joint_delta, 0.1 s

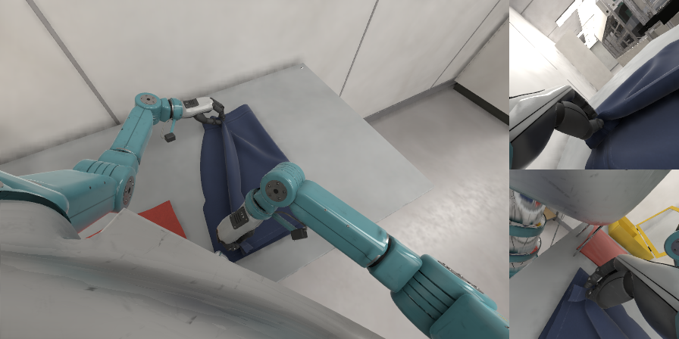R joints 42 -2 -76 86 68 -77 -59, 230 128 41, 0 0 -100, -71 70 0, 0, tips 16 45 122, 26 54 125, 5 55 125. L joints 26 25 14 55 85 -63 -86, 556 368 40, 39 -31 -87, -68 54 -50, 0, tips 19 -45 122, 16 -60 125, 3 -53 123. Torso joints 361. Base. Head 25 58. Camera 113 29 603, 48 22 -85, 42 -91 0

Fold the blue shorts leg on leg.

R502499500499502497497500t504528485i493481491m500490495 L499500500501500501501500t501474486i504523490m501507496 B500500500 E500500
